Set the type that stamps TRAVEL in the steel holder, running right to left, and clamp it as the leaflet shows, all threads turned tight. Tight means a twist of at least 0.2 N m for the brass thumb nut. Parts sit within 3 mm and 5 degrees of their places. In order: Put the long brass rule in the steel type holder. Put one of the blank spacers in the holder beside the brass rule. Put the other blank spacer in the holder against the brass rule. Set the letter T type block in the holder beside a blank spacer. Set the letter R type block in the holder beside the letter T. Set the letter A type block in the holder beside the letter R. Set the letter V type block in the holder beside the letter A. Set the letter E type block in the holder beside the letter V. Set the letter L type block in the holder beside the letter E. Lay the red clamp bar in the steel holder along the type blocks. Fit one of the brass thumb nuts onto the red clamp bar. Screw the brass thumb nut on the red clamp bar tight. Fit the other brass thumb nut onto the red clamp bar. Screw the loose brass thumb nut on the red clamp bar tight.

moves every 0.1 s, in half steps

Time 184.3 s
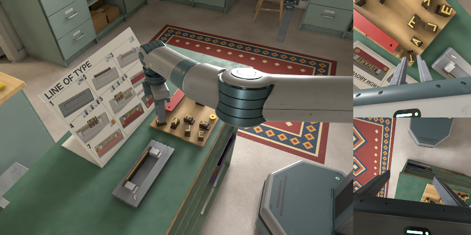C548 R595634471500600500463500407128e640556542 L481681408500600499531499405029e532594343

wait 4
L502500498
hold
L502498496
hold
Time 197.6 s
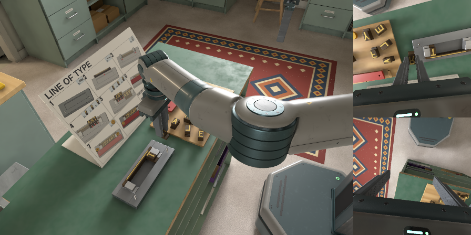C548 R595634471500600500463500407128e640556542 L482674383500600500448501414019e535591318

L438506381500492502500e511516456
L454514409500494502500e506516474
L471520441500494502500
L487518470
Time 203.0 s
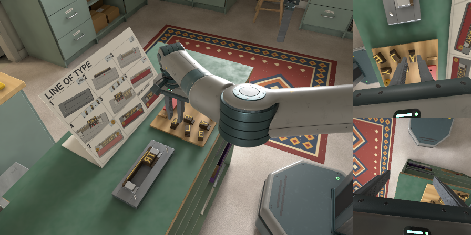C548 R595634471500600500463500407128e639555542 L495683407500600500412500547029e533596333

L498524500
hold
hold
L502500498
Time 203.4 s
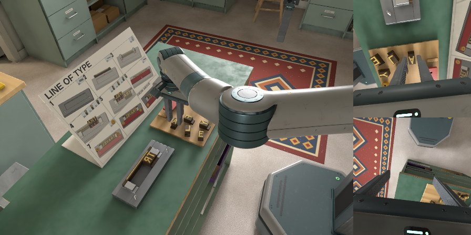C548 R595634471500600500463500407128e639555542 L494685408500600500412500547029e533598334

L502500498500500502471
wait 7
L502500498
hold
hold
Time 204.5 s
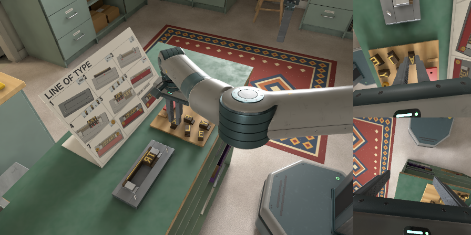C548 R595634471500600500463500407128e639555542 L494686408500600500411499547019e533598333

L502480498e498488506
L502460496500498500500e500474502
L498438492500494500500
L494432482500484500500
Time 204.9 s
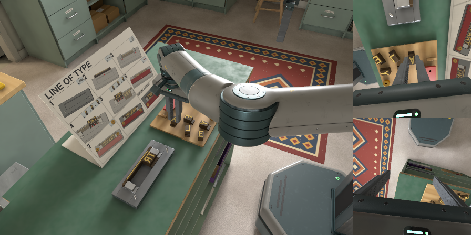C548 R595634471500600500463500407128e639555542 L494681407499600500411499545019e533595332

L485448464500468500500
L475468444500448500500
L463486419500424498500
L450494399500406500500e509496448
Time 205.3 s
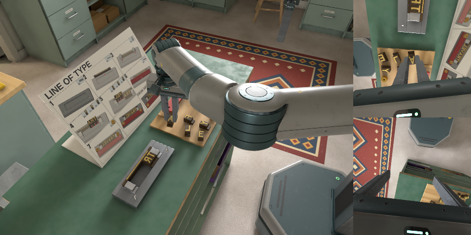C548 R595634471500600500463500407128e639555542 L490674399500600500402500521019e533592327

L442496383500390500500e511500442
L440496375500382500500e513498442
L440496373500380500500e513504446
L442498377500384500500e511502456
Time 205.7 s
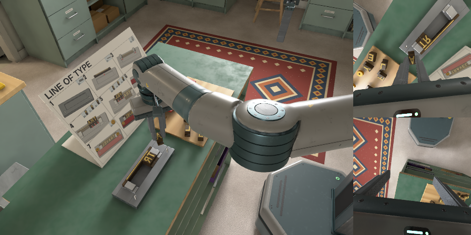C548 R595634471500600500463500407128e639555542 L480674379500600500410500456019e536591316

L448500391500398502500
L456504411498416502500
L471514437498440502500
L483520460498462500500
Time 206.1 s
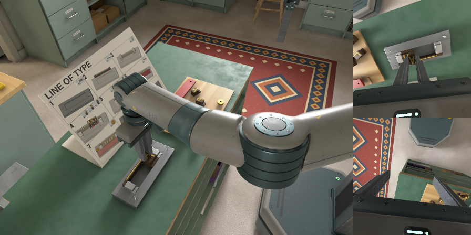C548 R595634471500600500463500407128e639555542 L471676363500600500445500416019e537592310

L494516482
L500508494
hold
hold
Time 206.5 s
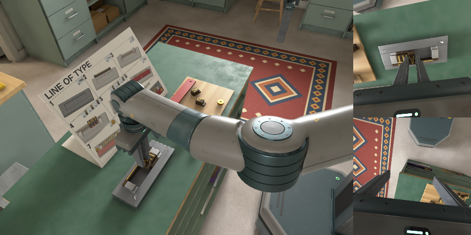C548 R595634471500600500463500407128e639555542 L470678360500600500452500412019e537594310

hold
hold
hold
L504496502
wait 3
L502508500
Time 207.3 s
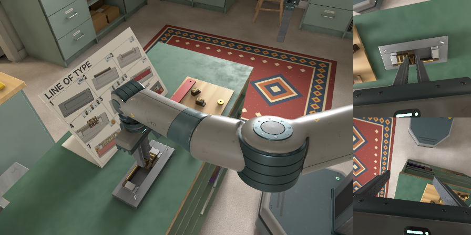C548 R595634471500600500463500407128e639555542 L470678360500600500452500412019e537594310

L502520500
L502524502
L500518502
L500510502
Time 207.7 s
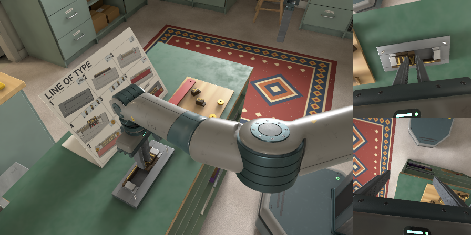C548 R595634471500600500463500407128e639555542 L470682361500600500452500412019e537596310

L502508502
L504506504
L506502504
hold
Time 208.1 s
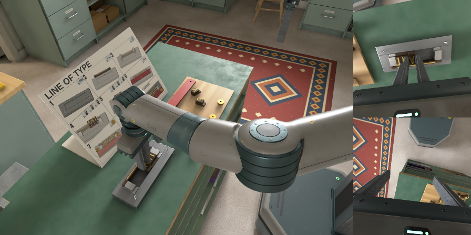C548 R595634471500600500463500407128e639555542 L470683361500600500452500412019e537597311

hold
hold
L502498502502500500510
L502498502500500500507
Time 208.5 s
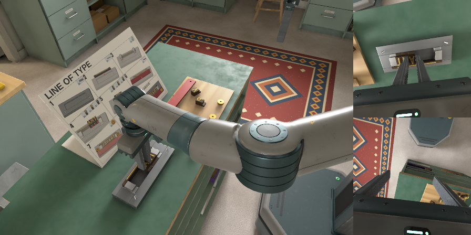C548 R595634471500600500463500407128e639555542 L470683361500600500452500412029e537597311

hold
hold
L504488500
L504474502
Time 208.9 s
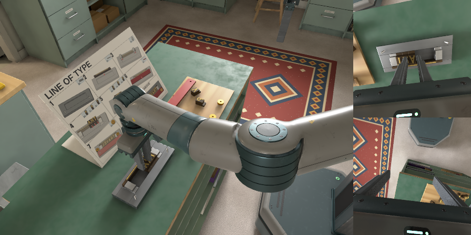C548 R595634471500600500463500407128e639555542 L470683361500600500452500412026e537597311

L510466514502494502500e498482504
L519472532502486502503e494480514
L533484561500476500500
L548492593500466500500
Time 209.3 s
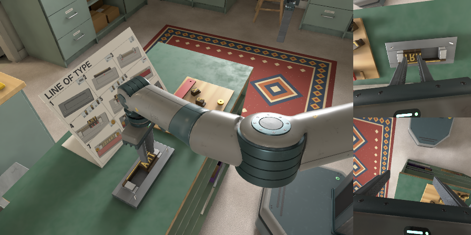C548 R595634471500600500463500407128e639555542 L474679368499600500460500408029e537593311

L560496617500458500500
L568496633500452500500e483490570
L573496637500448500500
L573496639500446498500
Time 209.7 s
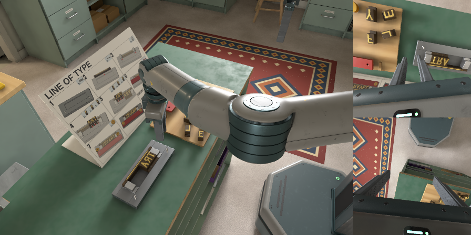C548 R595634471500600500463500407128e639555542 L484679390499600499487499401029e534591321

L573498639502446500500
L573498641502448500500e490496596
L573500639502448500500e492498604
L573498639502448500500e496496610
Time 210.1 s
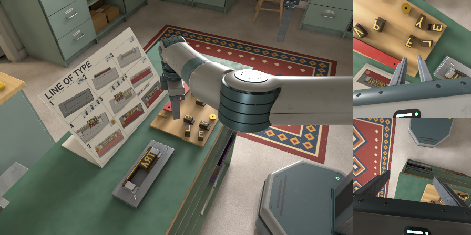C548 R595634471500600500463500407128e639555542 L496679413499600500518500402029e533590336

L573498639502446500500e500502616
L573498639502446500500e506500618
L568498635502448500500e510504624
L566500627500452500500e518504618
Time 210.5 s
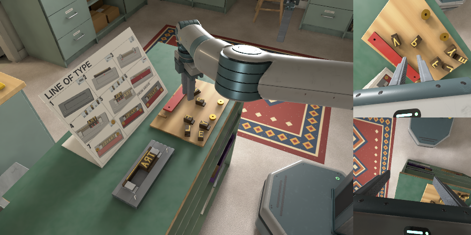C548 R595634471500600500463500407128e639555542 L508679437499600500547500412029e533590356

L556504605502460500500
L541512575502472500500
L523512544502482500500
L512510520
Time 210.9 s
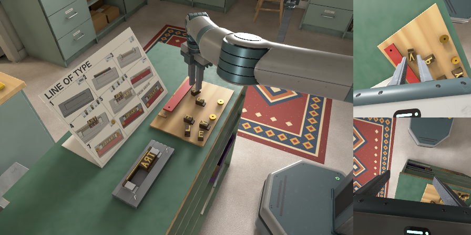C548 R595634471500600500463500407128e640556542 L515681450500600500561500421029e536591369

hold
hold
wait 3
L500498496
L500498494
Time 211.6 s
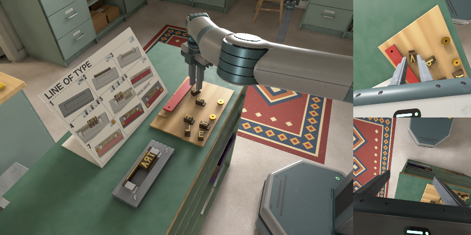C548 R595634471500600500463500407128e640556542 L515681450500600500562500421029e536592370

hold
L500498496
hold
hold
L502506498
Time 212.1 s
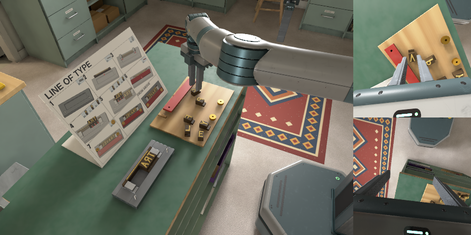C548 R595634471500600500463500407128e640556542 L515681450500600500562500421029e536592370

L502516498500498500500
L502524498
L502524498
L502516498
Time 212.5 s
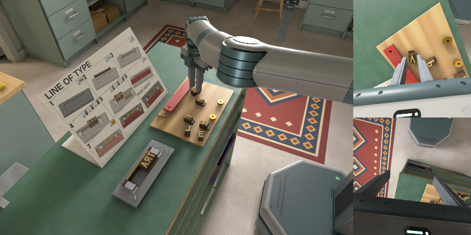C548 R595634471500600500463500407128e640556542 L515685450500600500562500422029e536594370

hold
hold
L502498498500500500471
hold
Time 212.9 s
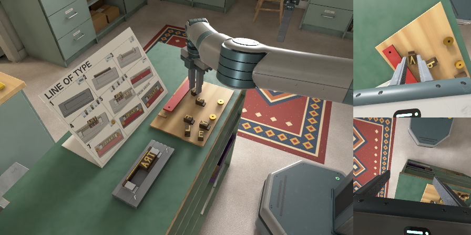C548 R595634471500600500463500407128e640556542 L515686450500600500562500422024e536595370

hold
hold
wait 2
L502478498
L500456496
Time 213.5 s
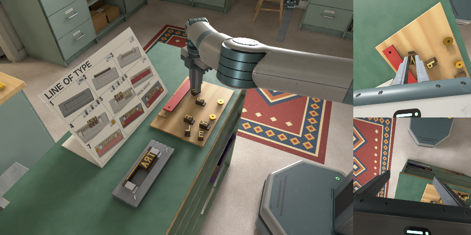C548 R595634471500600500463500407128e640556542 L515685450500600500562500422019e536594370

L496436486500504500500
L489432472500508500500e496464476
L475450442500520500500e491470452
L460470417500528500500e487484432
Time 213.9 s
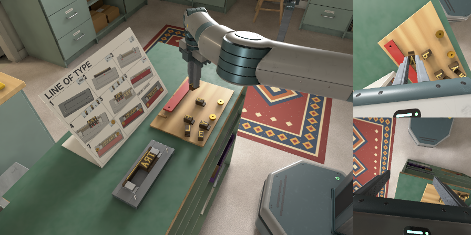C548 R595634471500600500463500407128e639555542 L513675446500600500559500419019e535588366

L448490387500538500500e484500406
L438494371500544500500e486502398
L433496361500548500500e490506392
L433496359500550500500e496504392
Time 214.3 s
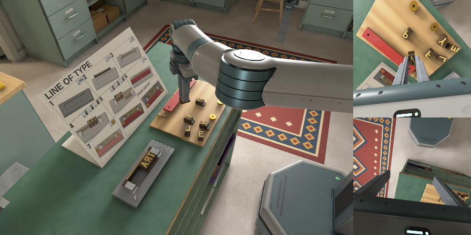C548 R595634471500600500463500407128e639555542 L501674424500600500534501406019e533587348

L435498359500550500500e500508396
L435498359498550500500e504510404
L433498361498550500500e506512414
L433498361498550500500e511512418
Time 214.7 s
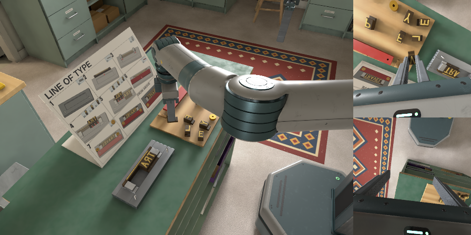C548 R595634471500600500463500407128e639555542 L490674400500600500505500400019e533589330

L433498361500550500500e513512422
L433498361500548500500e515512428
L433496359500548502500e513512436
L434496363498548502500e511514450
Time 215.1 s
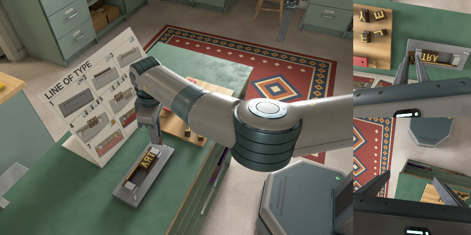C548 R595634471500600500463500407128e639555542 L478674377500600501477501403019e536590316

L440500369498546502500e511516456
L446504385498542500500e508516474
L460514413498532500500
L475520444498522502500
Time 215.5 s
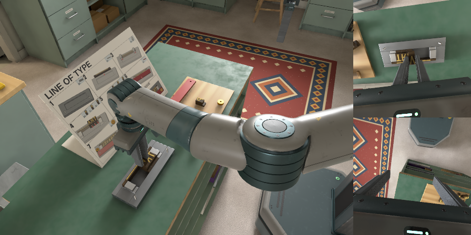C548 R595634471500600500463500407128e639556542 L469676358501600500455501411019e537593309

L488518474
L496508490500504502500
hold
hold
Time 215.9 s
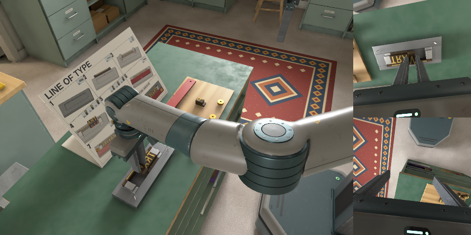C548 R595634471500600500463500407128e639556542 L467678356500600500452500412019e538594309

hold
hold
hold
L506496504
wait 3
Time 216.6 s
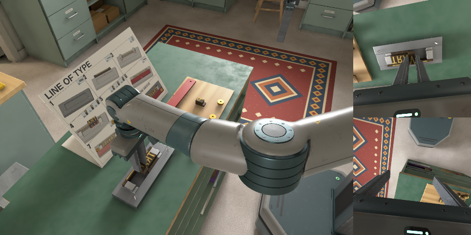C548 R595634471500600500463500407128e639556542 L468678356500600500453500412019e538594308

hold
L502510500
L502520502
L500524502500502500500
L498516504
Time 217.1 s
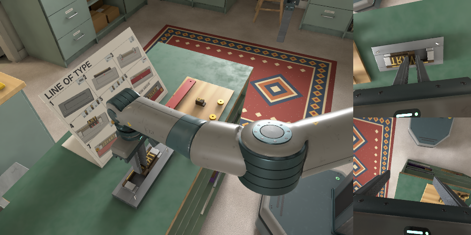C548 R595634471500600500463500407128e639556542 L468680356500600500453500412019e537596309

L500510502
L502508502
L504506504
L504502504
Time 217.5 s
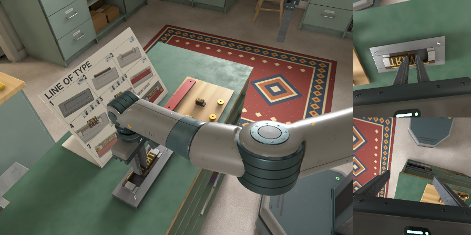C548 R595634471500600500463500407128e639556542 L468683357500600500452500412019e537597310

hold
hold
L502498502500500500510
L502498502500500500507
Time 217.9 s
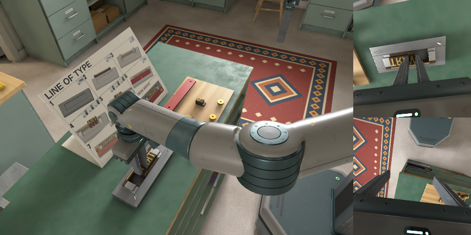C548 R595634471500600500463500407128e639556542 L468683357500600500452500412019e537597310

hold
L504498500
L504494500
L504482500500498500500
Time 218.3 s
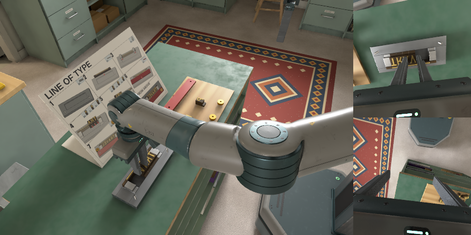C548 R595634471500600500463500407128e639556542 L468683357500600500452500412026e537597310

L506468502500494500500
L518468510500482500503
L534476521500466500500
L557488539500442500500e504484490
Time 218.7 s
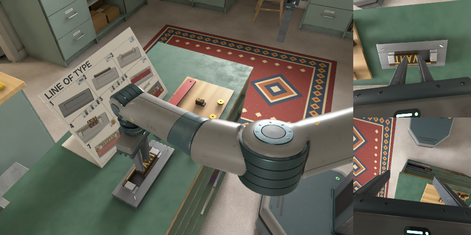C548 R595634471500600500463500407128e639556542 L471679359500600500463500407029e538595309

L573494553500420500500e504478492
L585498560500406500500
L591498564500400500500
L593498564500398500500
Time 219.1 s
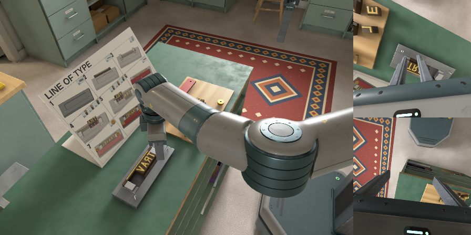C548 R595634471500600500463500407128e639556542 L485679369499600500516500401029e539591306

L593498564502396498500
L593498564502396498500e496488512
L593498564502396498500e494486518
L593498566502396500500e492486524
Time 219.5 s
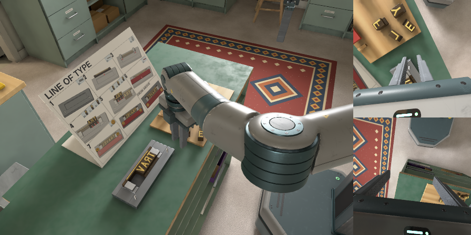C548 R595634471500600500463500407128e639555542 L500679380499600500569500428029e538589307

L591498564502398500500e491492530
L587498560502404500500e491492532
L577502553500416498500e491494532
L557510539500436498500
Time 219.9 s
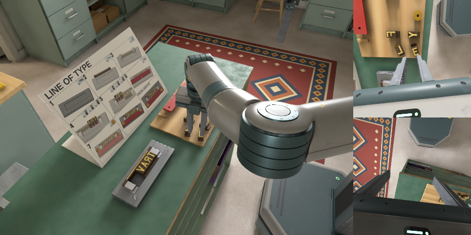C548 R595634471500600500463500407128e639555542 L514679390499600500597501474029e537587311

L536514525500458498500
L520512512
L510506504502492500500
L504500500
